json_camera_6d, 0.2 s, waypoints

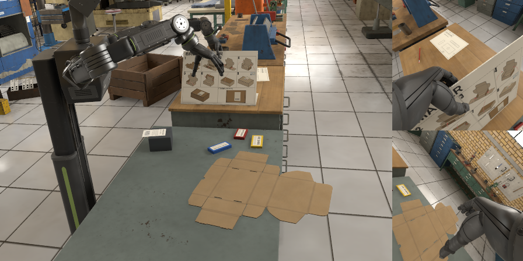R 40 -208 1403, 6 90 43, 100 -7 0, 81, tips 13 -10 103, 18 89 104, 3 90 105, -11 90 102, -24 88 86. L 137 -411 2160, 26 96 -8, -36 2 -93, 40, tips 12 -13 105, 17 -66 105, 3 -65 105, -11 -66 102, -23 -68 92. Base. Camera 900, -6 -90 -43
{"right": {"position": [0.040, -0.208, 1.403], "rotation": [-0.031, -0.427, 0.904, 0.998, -0.069, 0.002], "gripper": 0.081, "thumb": [0.013, -0.010, 0.103], "index": [0.018, 0.089, 0.104], "middle": [0.003, 0.090, 0.105], "ring": [-0.011, 0.090, 0.102], "little": [-0.024, 0.088, 0.086]}, "left": {"position": [0.137, -0.411, 2.160], "rotation": [0.896, -0.269, -0.354, -0.363, 0.015, -0.932], "gripper": 0.040, "thumb": [0.012, -0.013, 0.105], "index": [0.017, -0.066, 0.105], "middle": [0.003, -0.065, 0.105], "ring": [-0.011, -0.066, 0.102], "little": [-0.023, -0.068, 0.092]}, "base": [0.000, 0.000, 0.000]}

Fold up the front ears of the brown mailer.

{"right": {"position": [0.040, -0.208, 1.403], "rotation": [-0.031, -0.427, 0.904, 0.998, -0.070, 0.001], "gripper": 0.081, "thumb": [0.013, -0.010, 0.103], "index": [0.018, 0.089, 0.104], "middle": [0.003, 0.090, 0.105], "ring": [-0.011, 0.090, 0.102], "little": [-0.024, 0.088, 0.086]}, "left": {"position": [0.132, -0.432, 2.162], "rotation": [0.896, -0.269, -0.354, -0.363, 0.015, -0.932], "gripper": 0.040, "thumb": [0.013, -0.013, 0.105], "index": [0.017, -0.066, 0.105], "middle": [0.003, -0.065, 0.105], "ring": [-0.011, -0.066, 0.102], "little": [-0.023, -0.068, 0.092]}, "base": [0.000, 0.000, 0.000]}
